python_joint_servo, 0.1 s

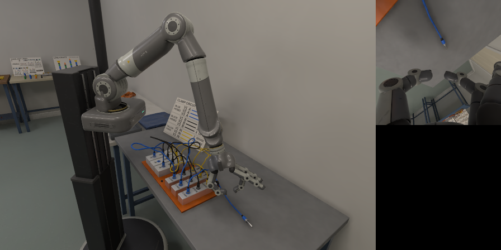R joints 0 47 -15 115 -3 -5 -3, 625 -167 1020, 37 -23 -90, 93 7 37, 25, tips 0 -25 158, 30 125 157, 0 23 160, -30 124 157. Torso joints 996. Base. Camera 556 -867 1619, -15 90 -41, 98 17 3
arm.servo_j([0.000, 0.812, -0.254, 2.006, -0.058, -0.093, -0.056])
arm.gripper.move(0.025)
arm.move_thumb(0.000, -0.025, 0.158)
arm.move_index(0.030, 0.125, 0.157)
arm.move_middle(0.000, 0.023, 0.160)
arm.move_ring(-0.030, 0.124, 0.157)
torso.move(0.996)
base.move(0.000, 0.000, 0.000)

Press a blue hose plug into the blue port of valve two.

arm.servo_j([0.031, 0.892, -0.205, 1.793, -0.225, 0.215, -0.229])
arm.move_index(0.030, 0.125, 0.158)
